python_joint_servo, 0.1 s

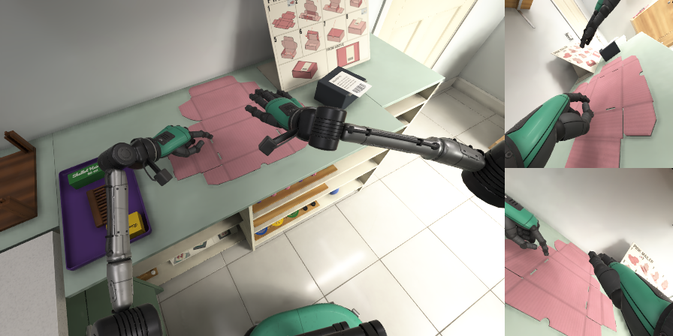R joints 90 21 -76 96 35 -72 62, 607 53 1015, 31 8 -95, 92 23 32, 30, tips 56 104 74, 27 143 97, 5 153 102, -17 142 101, -40 122 85. L joints 50 38 -15 76 80 -68 -44, 645 264 936, 23 -25 -94, -64 69 -34, 0, tips 32 -78 94, 29 -110 121, 6 -40 64, -10 -37 59, -22 -38 54. Torso joints 225. Base. Camera 207 172 1464, 55 -9 -83, -21 -98 -3
right.servo_j([1.564, 0.375, -1.329, 1.677, 0.611, -1.256, 1.081])
right.gripper.move(0.030)
right.move_thumb(0.056, 0.104, 0.074)
right.move_index(0.027, 0.143, 0.097)
right.move_middle(0.005, 0.153, 0.102)
right.move_ring(-0.017, 0.142, 0.101)
right.move_little(-0.040, 0.122, 0.085)
left.servo_j([0.873, 0.661, -0.267, 1.331, 1.398, -1.194, -0.762])
left.gripper.move(0.000)
left.move_thumb(0.032, -0.078, 0.094)
left.move_index(0.029, -0.110, 0.121)
left.move_middle(0.006, -0.040, 0.064)
left.move_ring(-0.010, -0.037, 0.059)
left.move_little(-0.022, -0.038, 0.054)
torso.move(0.225)
base.move(0.000, 0.000, 0.000)

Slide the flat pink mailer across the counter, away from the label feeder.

right.servo_j([1.485, 0.337, -1.397, 1.592, 0.486, -1.152, 1.141])
right.move_index(0.027, 0.144, 0.096)
right.move_ring(-0.018, 0.145, 0.097)
left.servo_j([0.879, 0.611, -0.300, 1.253, 1.371, -1.146, -0.817])
left.move_middle(0.006, -0.041, 0.064)
